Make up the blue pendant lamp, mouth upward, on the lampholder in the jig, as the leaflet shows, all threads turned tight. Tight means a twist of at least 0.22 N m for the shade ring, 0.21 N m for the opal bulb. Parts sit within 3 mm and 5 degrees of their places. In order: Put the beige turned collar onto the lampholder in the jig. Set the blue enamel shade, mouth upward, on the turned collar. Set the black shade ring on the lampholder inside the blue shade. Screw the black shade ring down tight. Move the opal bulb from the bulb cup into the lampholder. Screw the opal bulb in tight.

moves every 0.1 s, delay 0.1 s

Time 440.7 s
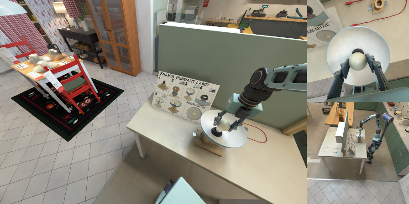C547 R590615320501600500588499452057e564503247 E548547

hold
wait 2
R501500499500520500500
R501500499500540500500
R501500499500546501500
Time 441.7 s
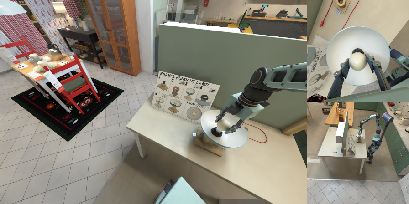C547 R590615319501600500523500403057e561503248 E548547

R501500499500548500500
R501500499500547500500
R501500499500547500500
R501500499501547500500
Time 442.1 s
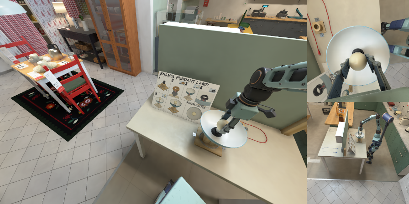C547 R590615319501600500453500412057e559503249 E548547

R501500499501548500500
R501500499500548500500
R501500499500544500500
R501500499500527500500
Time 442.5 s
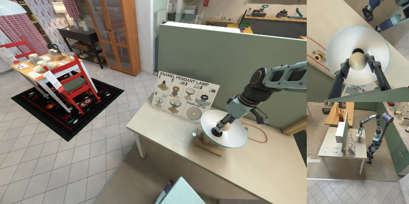C547 R590615319500600500406500465057e558503250 E548547

R501500499500509500500
hold
hold
R501500499500500500512
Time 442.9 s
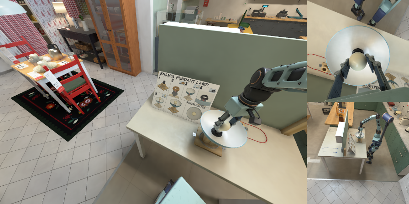C547 R590615319501600500401501489057e557503250 E548547

hold
hold
hold
R500500501500488500500
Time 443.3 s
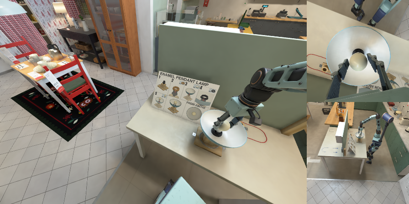C547 R591615319501600500401501489069e557503250 E548547

R500500501500467500500
R500500500500453500500
R500500500500450500500
R500500500500450500500
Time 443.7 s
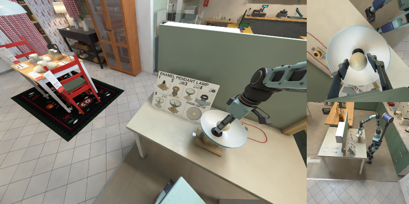C547 R591615319500600500419500441069e558503250 E548547

R500500500500449499500
R500500500500449499500e507500496
R499500500500449500500
R500501500500449500500
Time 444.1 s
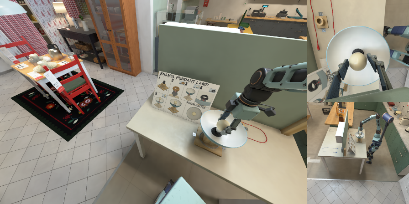C547 R591615319501600500483500401069e560503249 E548547

R500500500500449500500
R500500500500449500500
R500500500500449500500
R500500500500449499500
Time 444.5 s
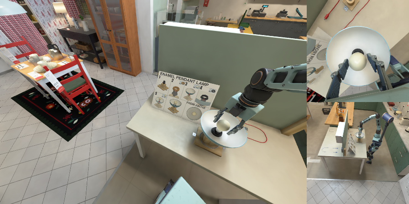C547 R591615319500600500558500418069e562503248 E548547

R500500500500450499500
R500500500500450500500
R500500500500450500500
R500500500500450500500
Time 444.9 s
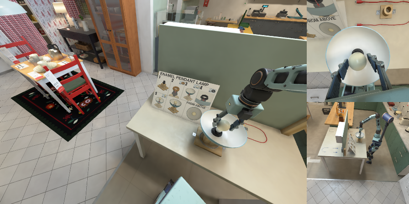C547 R591615319500600500598500481069e564503247 E548547

R500500500500449500500
R500500500500449499500
R500500500500450499500
R499500500500450500500
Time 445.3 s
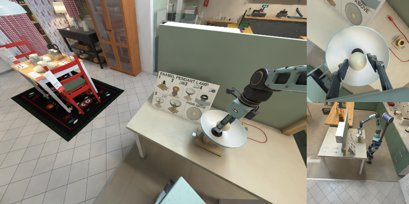C547 R591615319501600500583499556069e567504246 E548547

R500500500500450500500
R500499500501449500500
R500499500501449500500
R500500500500450499500
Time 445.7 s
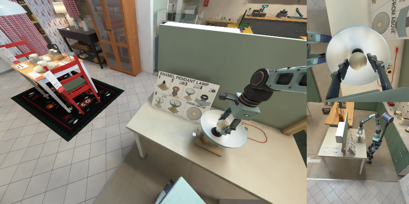C547 R591615319500600500520500598069e570504245 E548547

R500501500500449499500e513504495
R500500500500450500500
R501500499500450500500
R500500500501460500500
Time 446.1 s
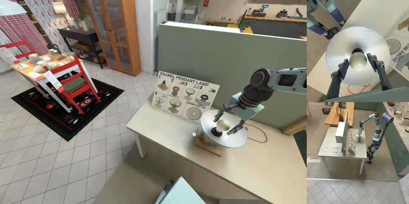C547 R591615319500600500447501585069e575506243 E548547

R499500500501481500500
hold
hold
hold
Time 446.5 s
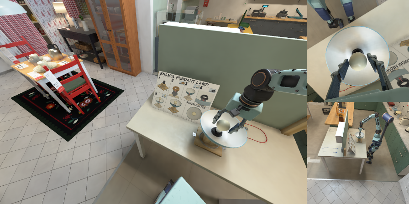C547 R591615319500600500426500567069e577507241 E548547

R500500500500501500482
hold
hold
hold
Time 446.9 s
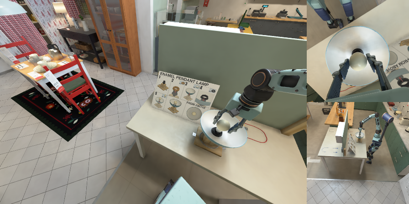C547 R591615319500600500427500568059e577507241 E548547

hold
hold
R501500500499500500492
hold
R501500500500511500500
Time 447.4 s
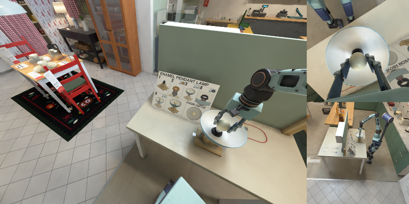C547 R591615319500600500427500568057e578507242 E548547

R501501500500532500500
R501501500500546500500
R501501500499551500500
R501501500499551500500
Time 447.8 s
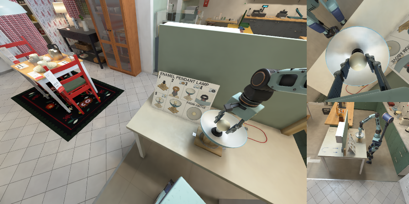C547 R591615319500600500460500592057e574506243 E548547

R501501500499551500500
R501501499499551500500
R501501499499551500500
R501501499499550501500
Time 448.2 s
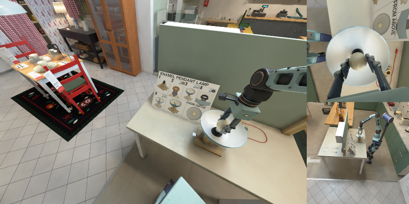C547 R590615319501600501536499593057e569504245 E548547

R501501499499550501500
R501501499499551501500
R501501499499551501500
R501501499499550501500
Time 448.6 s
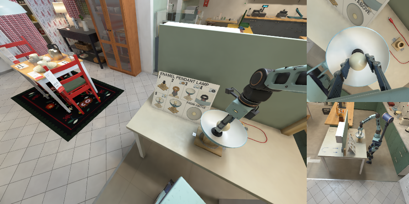C547 R591615320501600501591499542057e565503246 E548547

R501501499499551502500
R501501499500552502500
R501501499500551502500
R501501499500550501500
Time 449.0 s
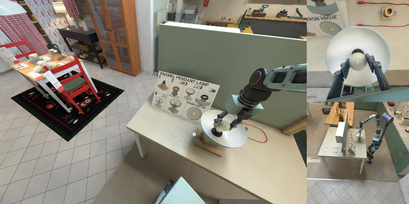C547 R591615319501600500594499466057e563503248 E548547

R501501499500551501500
R500501499501551501500e500500500
R500501499501551501500
R500501499501551501500
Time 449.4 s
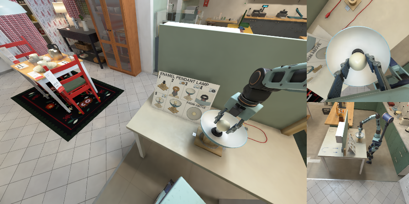C547 R591615319501600499544499410057e562503248 E548547

R500501499501550501500
R500501499501551501500
R501501499501551500500
R501501499501551500500
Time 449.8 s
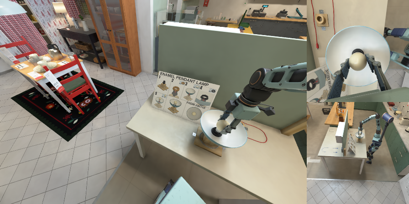C547 R591615319500600499469500405057e560503249 E548547

R501501500501551500500
R501501500500550500500
R501501500500551500500
R501501500500539500500
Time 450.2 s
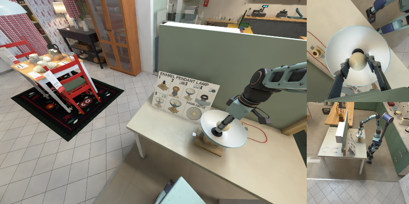C547 R591615319500600500411500454057e559503250 E548547

R501501500500519500500
hold
hold
R500500500500500500500
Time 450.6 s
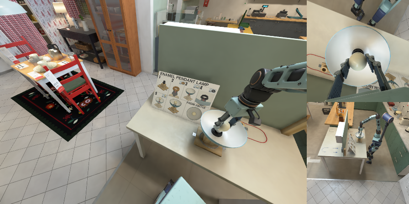C547 R590615319500600500401500489057e558503251 E548547

hold
hold
hold
R501500500500500500513
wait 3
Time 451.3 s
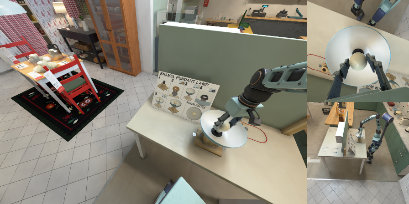C547 R591615319500600500401500489067e558503251 E548547

R499500500500498500500
R500501500500482500500
R500501500500462499500
R500501500500452499500
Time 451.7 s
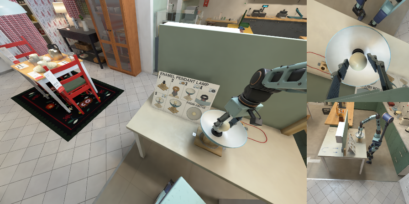C547 R591615319500600500403500478070e558503250 E548547

R500500500500450500500
R500500500500449500500
R500500500500449500500
R500500500500449500500
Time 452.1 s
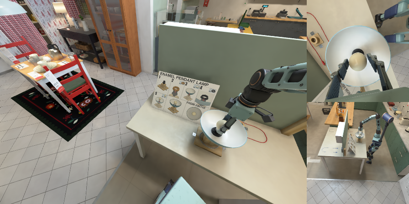C547 R591616319501600500444500417070e559503250 E548547

R500500500500449500500
R500500500500449499500
R500500500500449499500
R500500500500449500500
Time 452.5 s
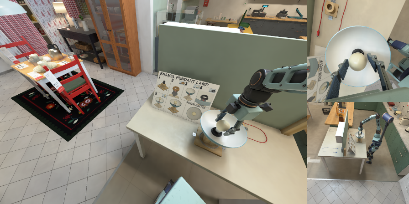C547 R591616319501600500518500402070e561503249 E548547

R500500500500450500500
R500500500500450500500
R500500500500449499500
R500500500500450499500
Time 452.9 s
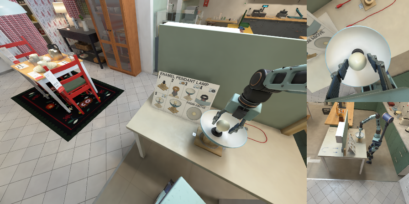C547 R591616319500600500582500443070e563503248 E548547

R500500500500449500500
R500500500500450500500
R500500500500449500500
R500500500500449500500
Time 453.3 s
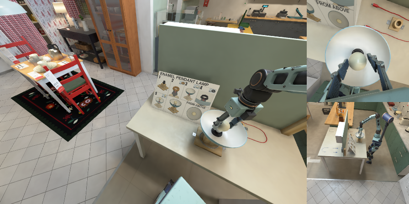C547 R591616319500600500599500516070e564504247 E548547

R500500500500449499500
R500500500500449499500e509502495
R500499500500449500500
R501499500500450500500
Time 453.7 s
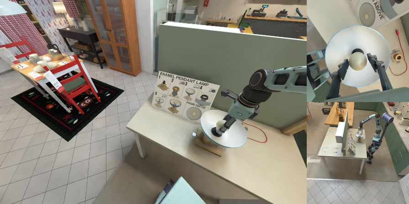C547 R591616319501600500559500581070e568504246 E548547

R500500500500449500500
R499500500501450500500
R500500500501449499500
R500500500500450499500
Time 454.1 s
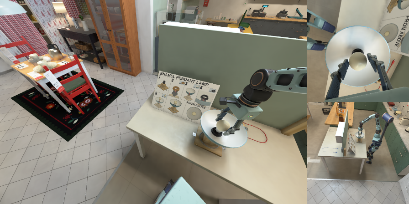C547 R591615319500600500486500599070e572505244 E548547

R500500500500451500500
R500500500500467500500
R500500499500487500500
R499500500
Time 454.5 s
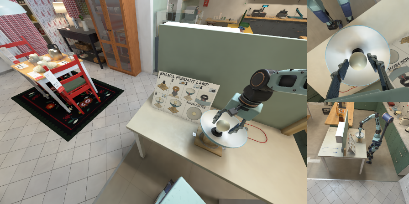C547 R591615319501600500428501569070e576506243 E548547

hold
R500500500500500500482
hold
hold
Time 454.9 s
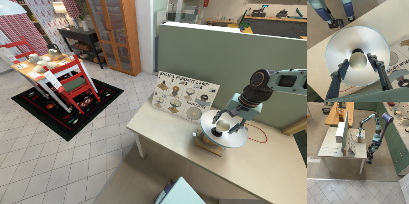C547 R591615319500600500426501567068e576506242 E548547

hold
hold
hold
R501501500500500500492
hold
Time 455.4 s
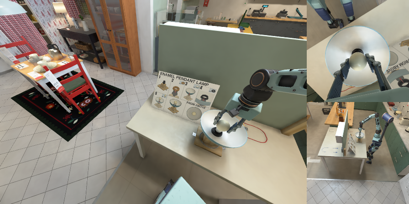C547 R591615319500600500426500567057e576506242 E548547

R501501500500502500500
R501501500500518500500
R501501500500538500500
R501501500500548500500
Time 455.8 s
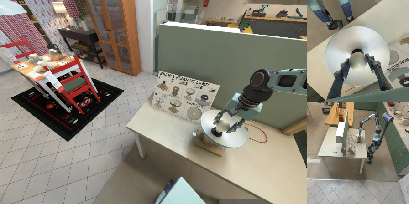C547 R591615319500600500434500575057e575506243 E548547

R501501500500551500500
R501501500500551501500
R501501500500551501500
R501501499500552500500
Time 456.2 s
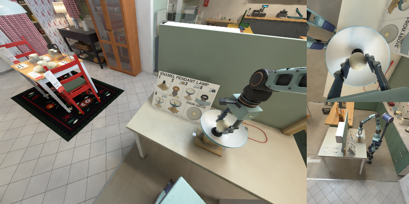C547 R591615319500600500503500600057e570505245 E548547

R501501499499551500500
R501501499499551501500
R501502499500551501500
R501502499499551501500
